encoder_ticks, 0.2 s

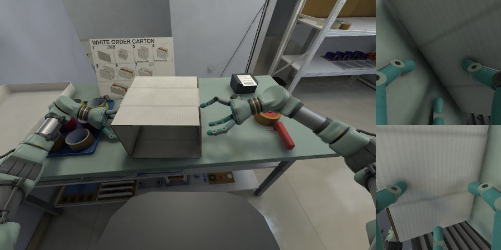R joints 63 47 -64 95 -70 66 -50, 510 -80 110, -2 91 -40, -51 -36 -78, 101, tips 0 -60 146, 50 29 147, -50 29 147. L joints 51 42 -35 57 -98 112 -123, 558 262 35, 1 -91 -42, 0 -42 91, 80, tips 0 47 147, 42 -24 147, -42 -24 147. Torso joints 269. Base. Head 0 46. Camera 107 0 506, 69 0 -72, 0 -100 0
2766,2578,1320,3125,1247,2799,1478,101,0,-60,146,50,29,147,-50,29,147,2625,2531,1648,2701,930,3317,651,80,0,47,147,42,-24,147,-42,-24,147,269,0,0,2048,2048,2570

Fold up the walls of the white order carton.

2600,2521,1429,3051,1391,2783,1263,101,0,-58,146,50,29,147,-50,29,147,2626,2531,1648,2703,928,3316,653,82,0,50,147,42,-24,147,-42,-23,146,269,0,0,2048,2049,2569
